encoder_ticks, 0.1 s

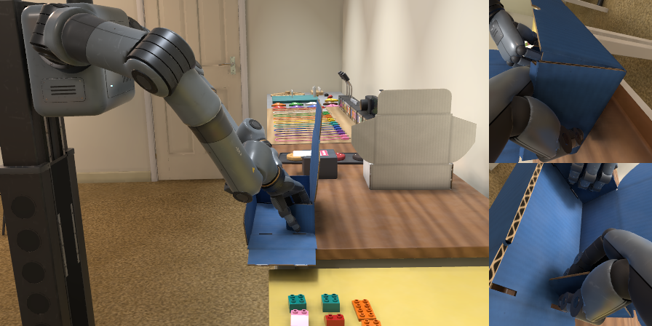R joints 69 51 -115 93 -20 -14 79, 550 -80 800, 37 -12 -92, 36 93 2, 0, tips 15 36 123, 24 50 122, 6 51 123, -13 53 119. L joints 35 62 -79 98 -19 -1 26, 532 130 809, 62 -3 -78, -1 100 -4, 4, tips 18 -38 122, 24 -58 123, 6 -59 123, -14 -67 120. Torso joints 708. Base. Camera 511 -1221 1247, -7 97 -25, 100 6 -4
2837,2631,736,3101,1816,1883,2943,0,15,36,123,24,50,122,6,51,123,-13,53,119,2442,2756,1144,3159,1837,2038,2343,4,18,-38,122,24,-58,123,6,-59,123,-14,-67,120,708,0,0,2048

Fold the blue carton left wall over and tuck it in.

2814,2613,744,3064,1811,1904,2941,0,19,51,119,24,45,121,6,49,122,-13,54,120,2383,2719,1203,3120,1818,2065,2310,0,17,-52,116,24,-51,121,6,-55,121,-14,-66,120,706,0,0,2048
